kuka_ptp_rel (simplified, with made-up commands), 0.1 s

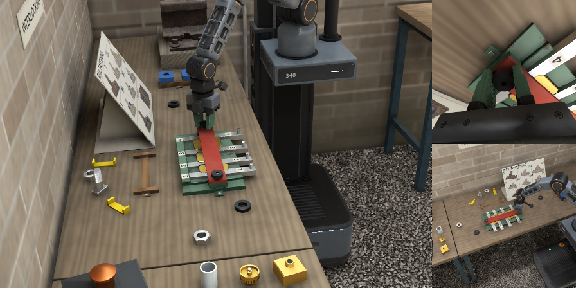R joints 49 51 89 0 41 166, 399 -383 55, 0 0 -100, 58 82 0, 29. Torso joints 541. Base. Camera 1994 -501 874, -87 8 -49, 12 99 -4

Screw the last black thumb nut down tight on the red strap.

PTP_REL {A1 -0.01, A2 -0.05, A3 0.06, A4 0.00, A5 -0.03, A6 0.01}
GRIP(40.8)
